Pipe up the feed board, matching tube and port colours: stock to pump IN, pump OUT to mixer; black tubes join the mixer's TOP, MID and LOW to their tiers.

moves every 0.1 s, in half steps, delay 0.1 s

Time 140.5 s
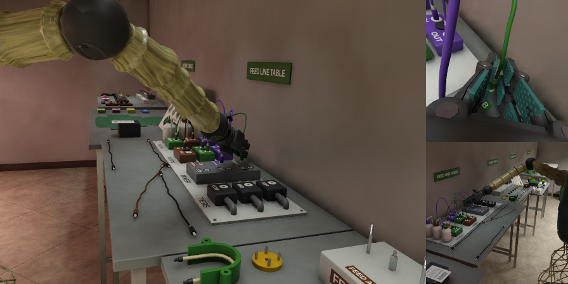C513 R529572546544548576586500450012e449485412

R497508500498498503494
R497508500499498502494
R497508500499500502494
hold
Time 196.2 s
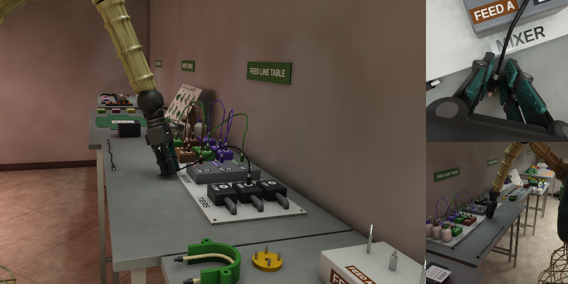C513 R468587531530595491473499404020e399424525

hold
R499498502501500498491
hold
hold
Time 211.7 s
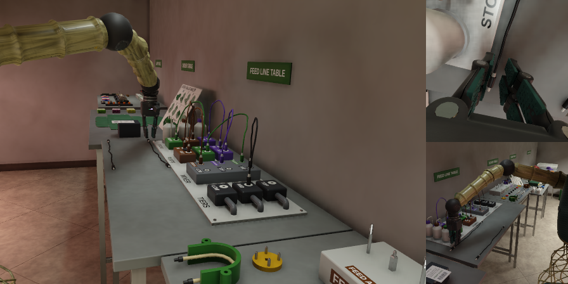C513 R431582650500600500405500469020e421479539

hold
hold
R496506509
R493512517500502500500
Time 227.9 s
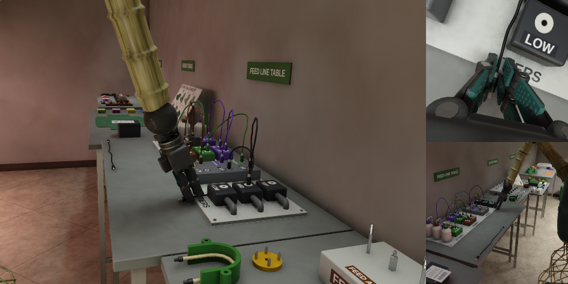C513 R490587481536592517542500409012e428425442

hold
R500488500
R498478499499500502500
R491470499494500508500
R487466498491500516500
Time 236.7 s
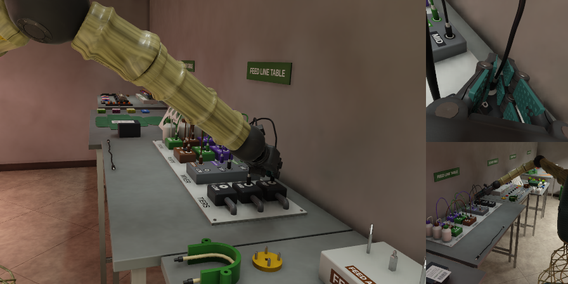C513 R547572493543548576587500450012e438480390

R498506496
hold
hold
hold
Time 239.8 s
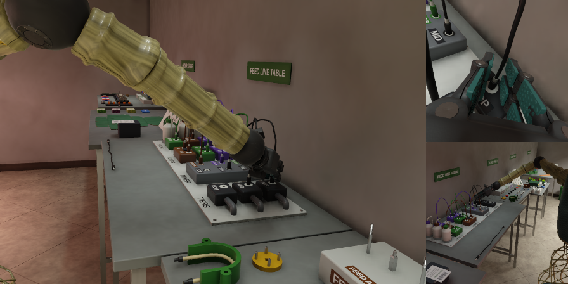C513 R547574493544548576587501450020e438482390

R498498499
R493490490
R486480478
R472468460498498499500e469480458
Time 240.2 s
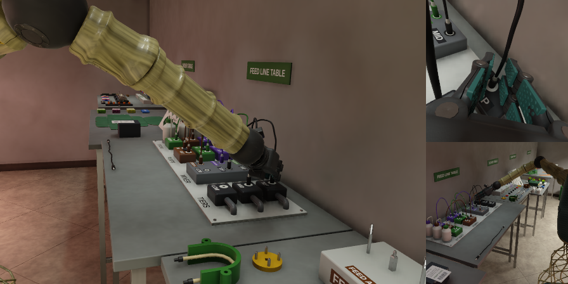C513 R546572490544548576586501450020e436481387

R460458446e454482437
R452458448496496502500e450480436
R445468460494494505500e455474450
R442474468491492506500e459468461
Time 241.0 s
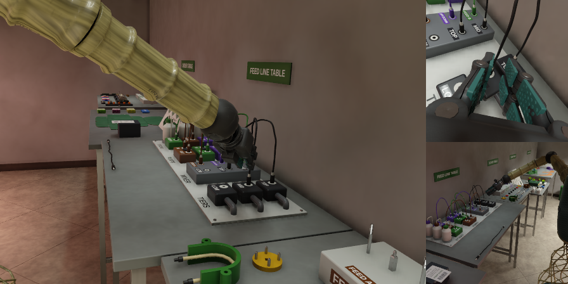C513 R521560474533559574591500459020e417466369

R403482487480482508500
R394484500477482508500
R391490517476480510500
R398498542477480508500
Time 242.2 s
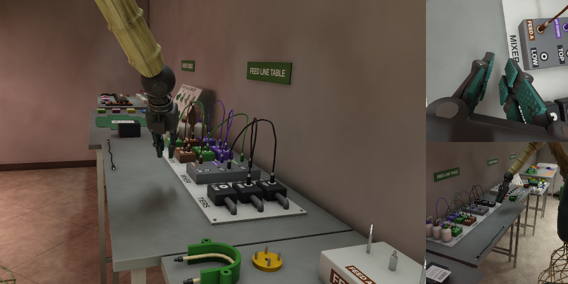C513 R465562504502590544600500496020e416417420

R422512577480484500500e492456640
R427512573482484502500e486462638
R428514572483484500500
R427514573481484499500
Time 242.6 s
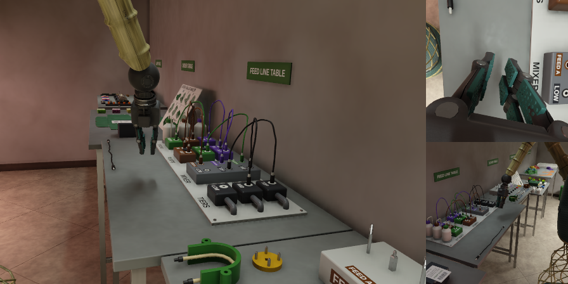C513 R449565521498595531600500508021e413408452

R424512574481486499500
R424514574482486497500
R427514573482484497500
R427514573481484496500
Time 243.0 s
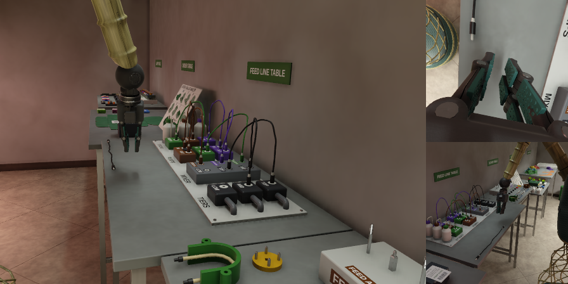C513 R432568538497599516598500520020e402404483

R426516572481484496500
R428524569484486495500
R438532561485488497500
R458542541490490497500
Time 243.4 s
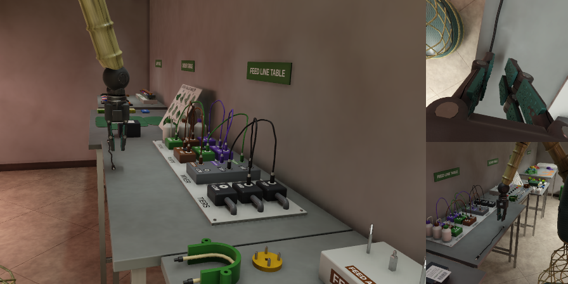C513 R417574553499600502595500530020e386406512

R478546521
R491538509500498500500
R500522500
R501510498
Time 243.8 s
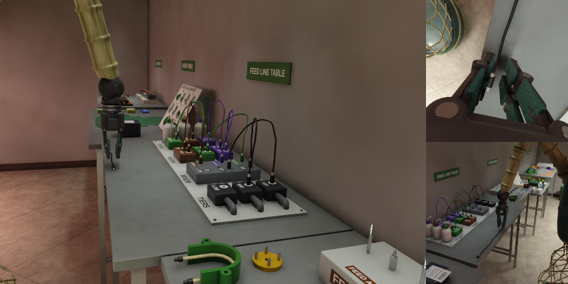C513 R414582556500600500595500532020e387412521

R500502500
hold
hold
R503506490
R505512479
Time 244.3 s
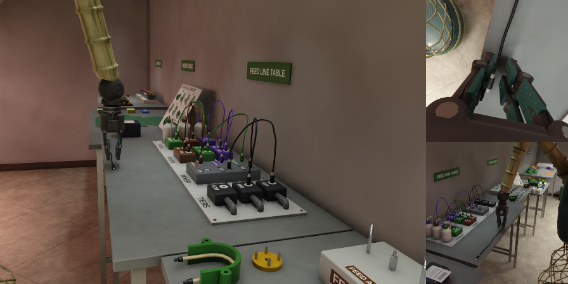C513 R414582556500600500595500532020e388412521

R505520484
R501524491
R500524497
R500518500
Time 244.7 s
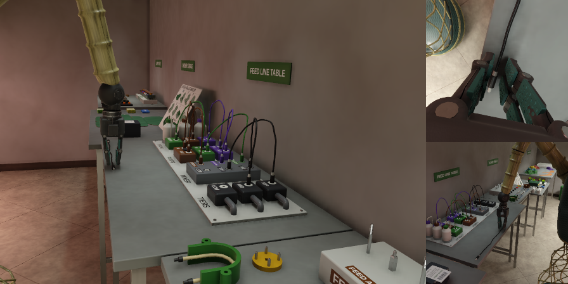C513 R415587552500600500595500533020e391415522

R498512499
R500508500
R500504500
R500502500500500500490
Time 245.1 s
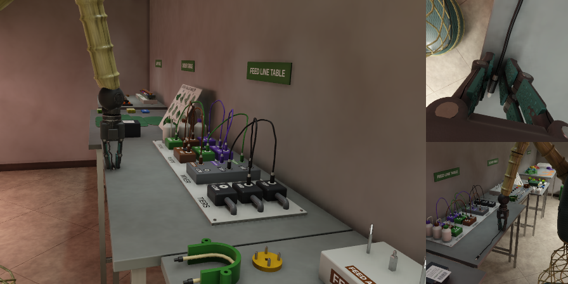C513 R415589552500600500595500532020e392417523

hold
hold
hold
hold
hold
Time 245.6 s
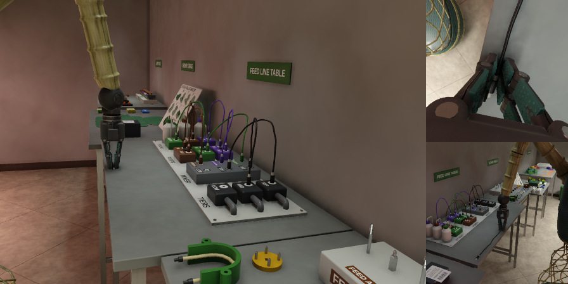C513 R415589552500600500595500533012e392417523

R500488500
R502472494
R510458473504504501500
R517452446510508503500
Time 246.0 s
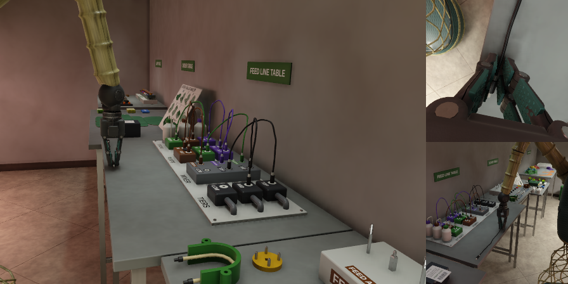C513 R416584550500600501595500531012e391412518

R529458422514510505500
R533470410515512506500
R534476406516514505500
R534476406516514505500
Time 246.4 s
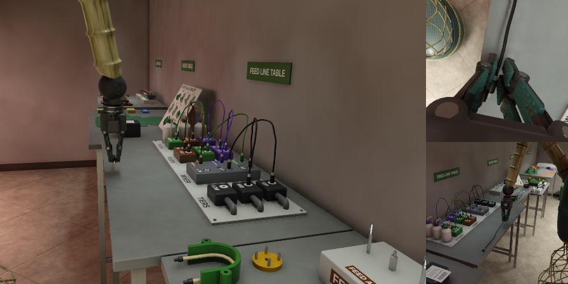C513 R423577531497599513597500523012e403406487

R534474406516512505500
R534474406518512503500e525496340
R535476404516512502500e511500338
R534476406516512502500e502508334
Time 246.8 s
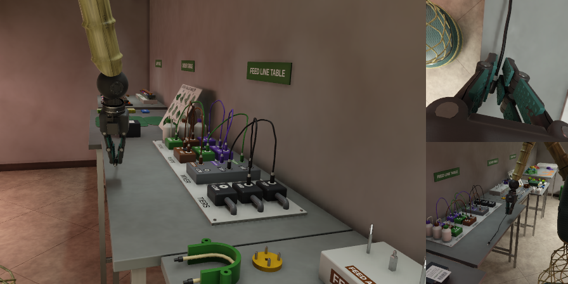C513 R430571510496596527599500513012e410405450

R532476407516514502500e489514331
R534476406516514502500
R534476406514512501500
R533476410514512501500
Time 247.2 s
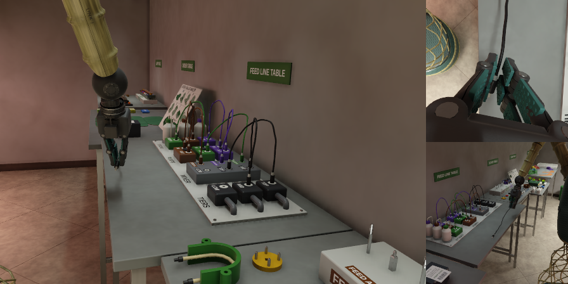C513 R438566488498592540600500503012e405410411

R525482432513510499500
R517488453508506499500
R515490462504506498500e475500467
R514490463503506500500e477482501
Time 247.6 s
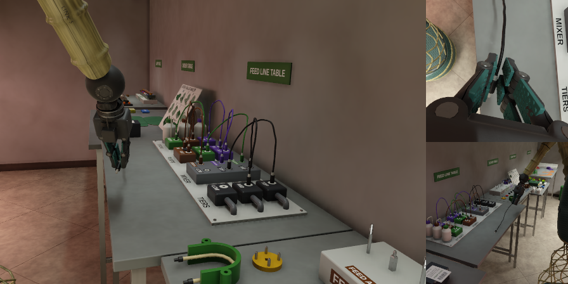C513 R442563475501588547600500497012e397415392

R515488462504506501500e482470524
R523488458507506500500e485470531
R530488455511508498500e486476527
R534488453514510498500e489482519
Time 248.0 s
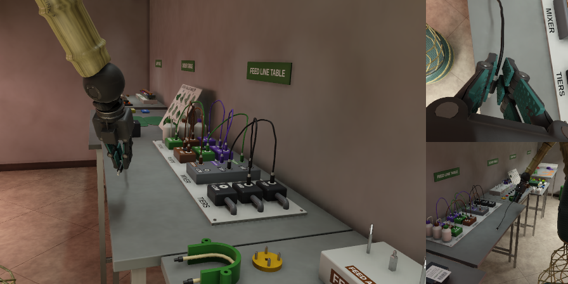C513 R446561466504585553600500492012e393410396

R548484454517512497500e496496502
R572484458521516498500e507516480
R592488475525518496500e523532472
R601494504524518495500e534550460
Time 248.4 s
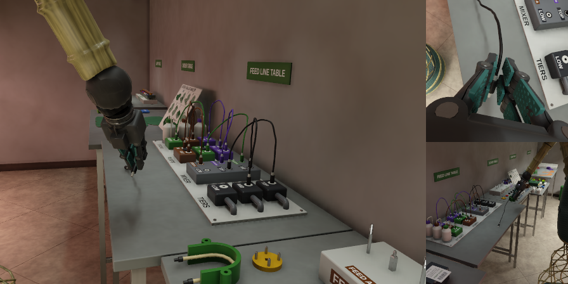C513 R461557457512575565598500481012e395412394

R602498530522518494500e538566448
R596500545519518494500e539574447
R594502551519516494500e542580449
R593502552519514494500e542584452
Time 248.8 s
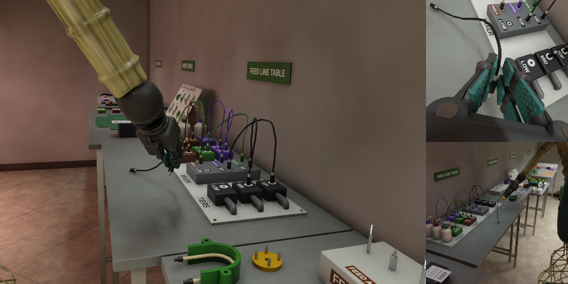C513 R483557465523564573595501469012e404427385

R593502555519516491500e542592452
R591502556519516491500
R586508555519514491500
R580518553517514490500
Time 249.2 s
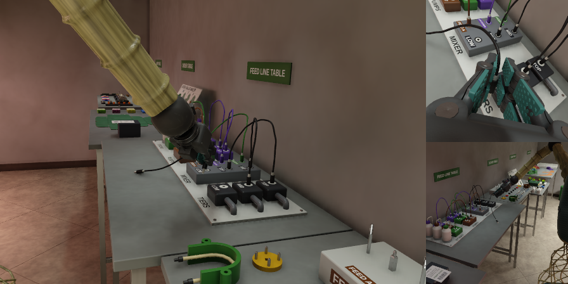C513 R504559477534552578592500460012e415447377

R561528539516512492500
R532534521512508494500e519600464
R510532510e509572474
R501520506502502497500e501550478
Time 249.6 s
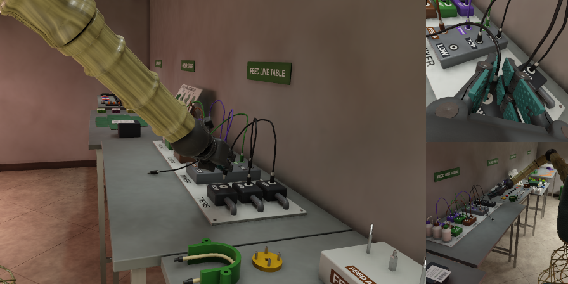C513 R513567482540544580589500455012e420468370

R496508505
R496500505501500498500
hold
hold
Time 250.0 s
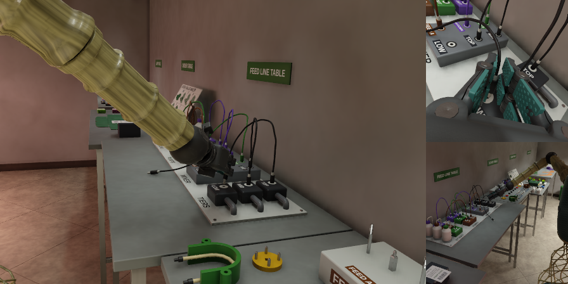C513 R513568482541543580589500455012e419471368

hold
hold
hold
hold
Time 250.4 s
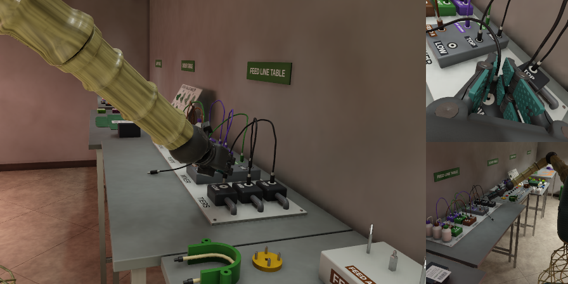C513 R512568483541543580589500455012e419471369

R503508502
R504512505
R500512503
R496508499
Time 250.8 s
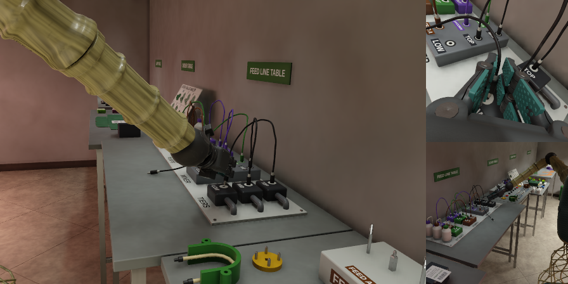C513 R513570483541543580589500455012e420473369

R494508498
R495510496499500502500
R496508492498500503500
R495506489495500504500
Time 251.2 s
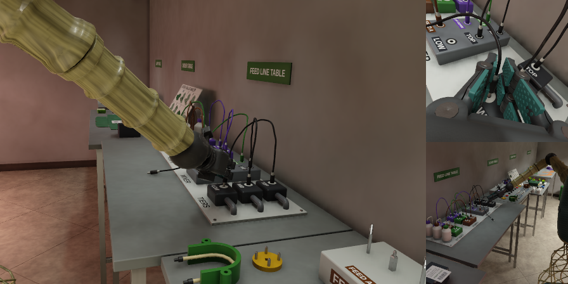C513 R513571482541543580589500455012e420473369

R494506488492500504500
R494506488492500504500
R495506489493500503497
R495506489493500503500
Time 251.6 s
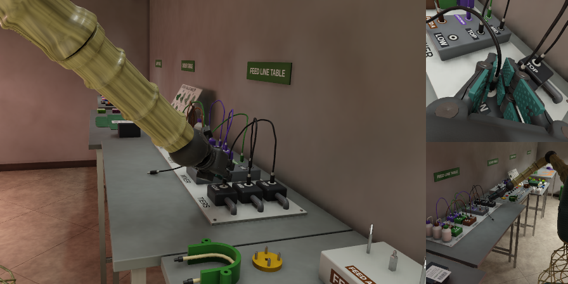C513 R512571481540547579589500455012e420469371

R497506493
R498506499
hold
hold
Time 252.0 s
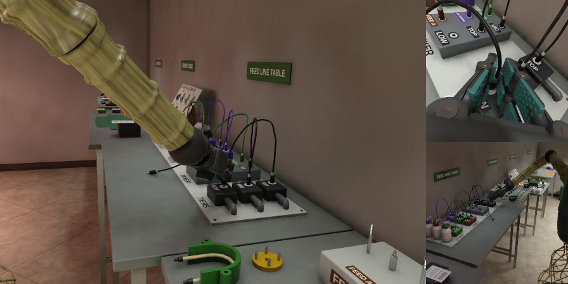C513 R512571480539548578589500455012e420467372

hold
R500506497497500500494
R500506497500500500494
R500506497499502502494
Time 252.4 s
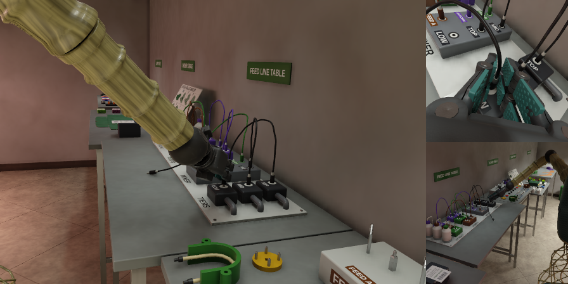C513 R512571480539548579589500455012e420468371

hold
R498512499
R498522496496500502500
R497530493496500502500
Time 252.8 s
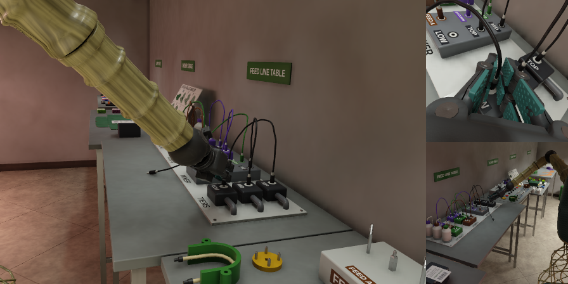C513 R512572480540548578589501454011e421468371

R497538493
R497540493495502504500
R497538490
R497532493
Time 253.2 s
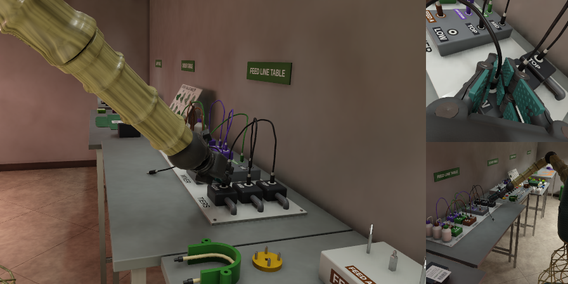C513 R511574480540548578589500454012e421472370

R499516494495500504500e505484514
R500506497498498503500e503480512
R501500498499498502500e503486510
R501496498498500499500e503490507
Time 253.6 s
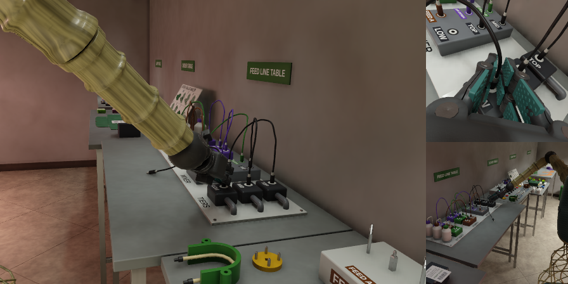C513 R512574480539548578589501455012e421470371

hold
R500496497498500499500
hold
hold
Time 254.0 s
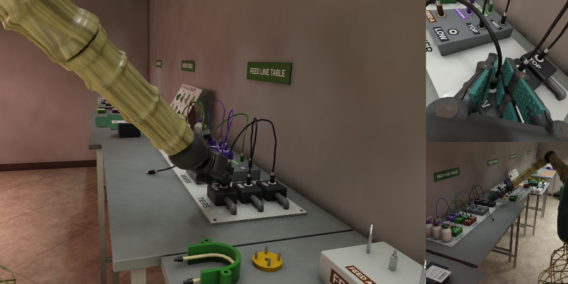C513 R512574480539548578589501455012e421469371

R500498500500500500500
hold
hold
hold
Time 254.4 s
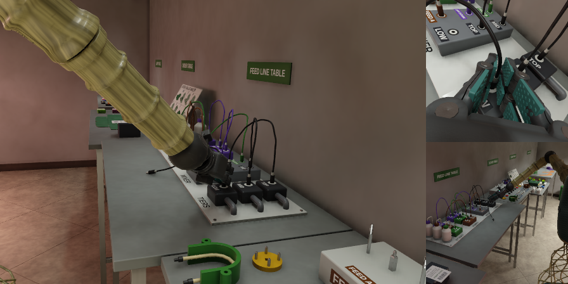C513 R512574480539548579589501455012e421469371

R499498502
hold
hold
hold
R499498502500500500510
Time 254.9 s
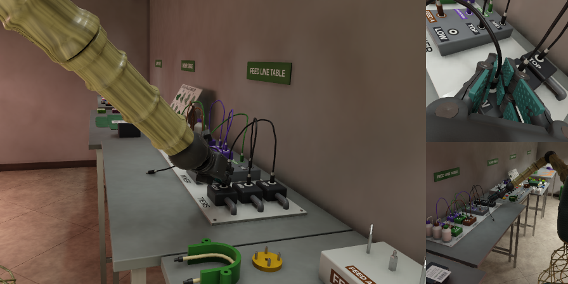C513 R512574480539548578589501455012e421469371

R499498502500500500509
hold
hold
R498498496
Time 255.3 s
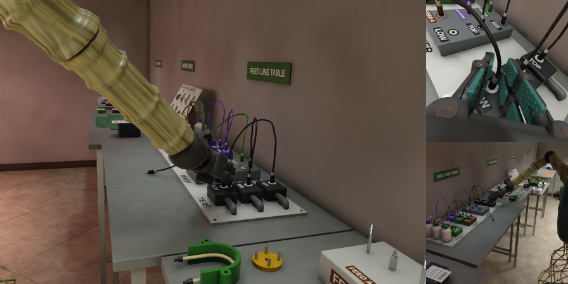C513 R512574480539548578589501455021e421469372

R493490485498500499500
R484478474
R474468464497504500500e468454487
R468462459496506502500e459444485
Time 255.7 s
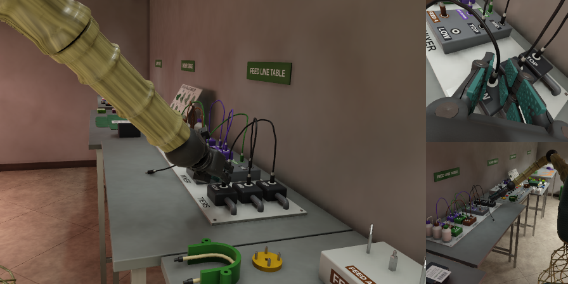C513 R509570475540549577589500454021e416463369

R463464476492512504500e456460476
R459476502487522508500
R458486524486524509500
R468496531487522511500e484548464
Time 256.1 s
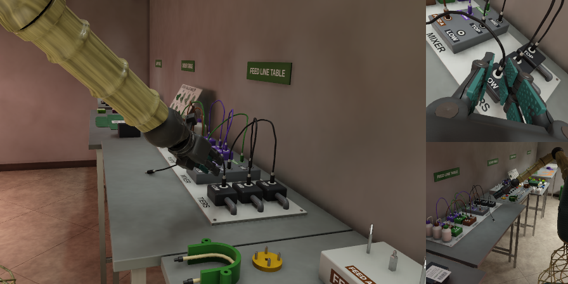C513 R500564474548557567581500442021e407464359

R479500532490520507500e503532490
R481500536490520507500e511530498
R473498540489522509500e517538500
R471498543489524512500
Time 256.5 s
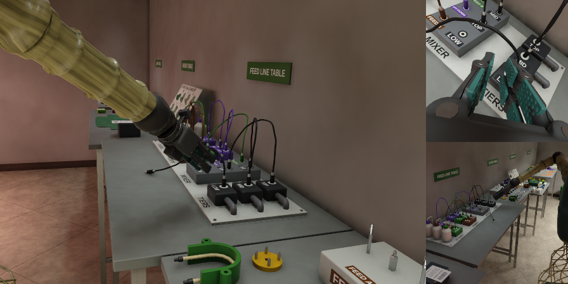C513 R496564481554565554571500429021e409472358

R472500542489526512500e538488540
R474502543488526513500e545448564
R474502546489528515500e550438578
R472502546491528516500e550438588
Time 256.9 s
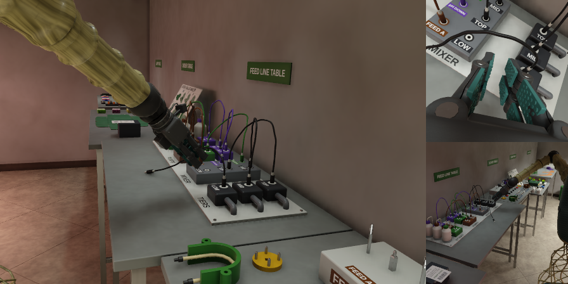C513 R490564491556574536554500416021e419465370

R469502547490530517500e547436596
R470502548490530517500
R470502548492530519500
R469502547493530520500
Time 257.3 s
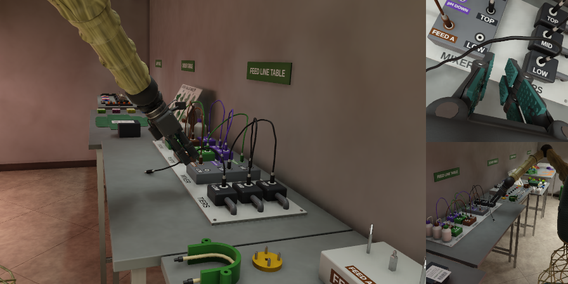C513 R484565501552583519533500406021e428452392

R467502545494530518500
R470504545496530519500e525472585
R470504545496530519500e524480576
R468502544498532520500
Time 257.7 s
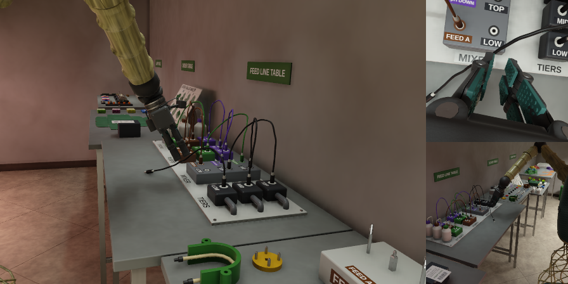C513 R477566511542590504511500401021e434445412

R468502544500532520500
R468502544500530520500
R468504541500528520500
R468506541503530520500
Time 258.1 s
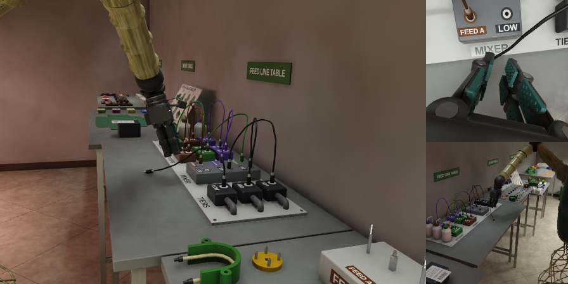C513 R470567521528596496487500401021e437443425

R467510543504532518500
R467518543504530518500
R473530534505524516500
R482542522505516511500
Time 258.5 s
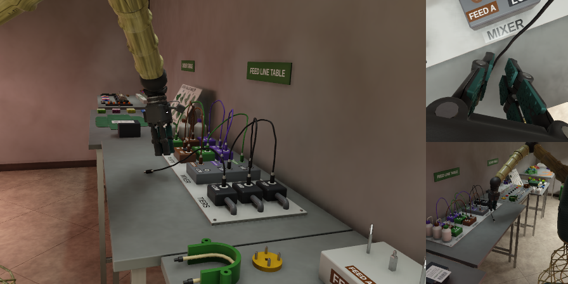C513 R463571530514599495465500406021e441446434

R490542510503508507500
R496528505
R499514502
R498504499
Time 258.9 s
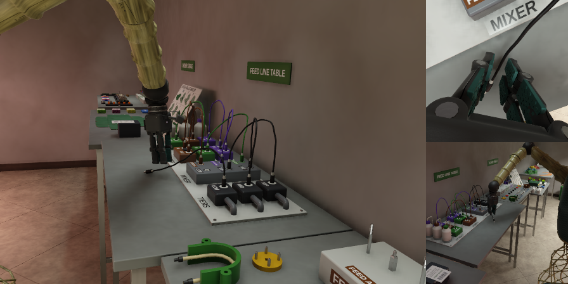C513 R462578531511599495462500408021e443449437

hold
hold
hold
R489504505497506493500
R479508509495512486500
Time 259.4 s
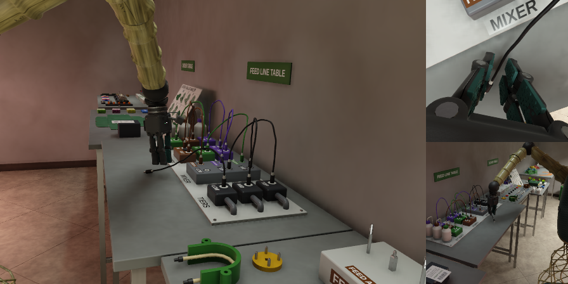C513 R462578531512599495461500408021e443448439

R468512514490516480500
R464514516489518477500
R475520511490516483500
R488526503493510490500
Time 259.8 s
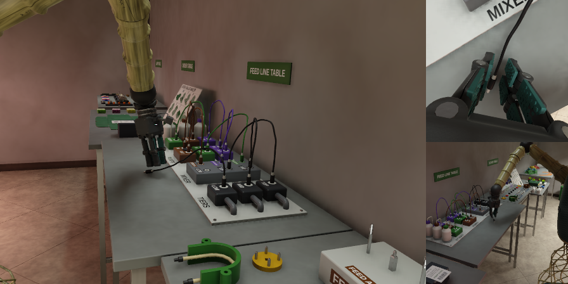C513 R455581534525596486451500413021e441443456

R498526499
R502522497
R504514498
R503506500
